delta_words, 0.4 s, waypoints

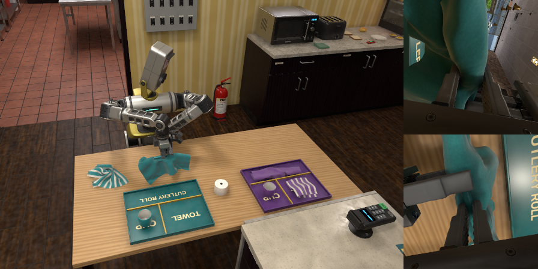R -154 1029 1236, -1 100 3, 30 3 -95, 8. L -115 1043 1249, 29 4 -96, 1 -100 -4, 28. Base. Camera 1178, 2 58 81, 100 -4 0

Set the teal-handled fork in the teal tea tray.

R left 13 up 2 near 4 tipaway 0 close 3 L right 2 down 1 tipaway 0 close 2
